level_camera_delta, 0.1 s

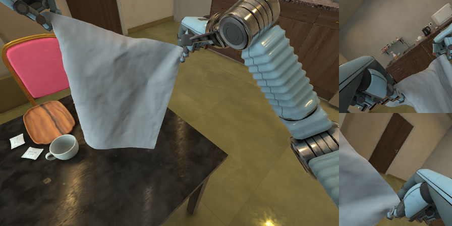R 36 246 476, -18 97 14, -25 -18 95, 0, tips 18 75 126, 19 89 126, 7 69 67, -10 64 58, -22 62 51. L -260 132 403, 18 95 24, -55 30 -78, 0, tips 20 -81 126, 18 -94 128, 6 -63 72, -10 -65 58, -22 -63 51. Head 3 46. Camera 1378, 0 72 69, 100 0 0

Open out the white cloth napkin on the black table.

R495483518504502498501t500518492i504480492m500500499r499500500l501500500 L483516516501484500500t498480490i505524489m501498498r500500500l501500500 E500500
